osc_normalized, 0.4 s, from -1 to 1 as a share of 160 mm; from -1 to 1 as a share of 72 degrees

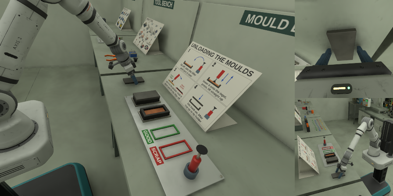R 662 136 15, 42 -9 -90, 21 98 0, 78. Base. Camera 256 -567 452, 49 65 -58, 83 -54 9

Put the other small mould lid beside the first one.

[-0.019, -0.020, 0.079, 0.000, 0.000, 0.000, -0.42, 0.000, 0.000, 0.000]
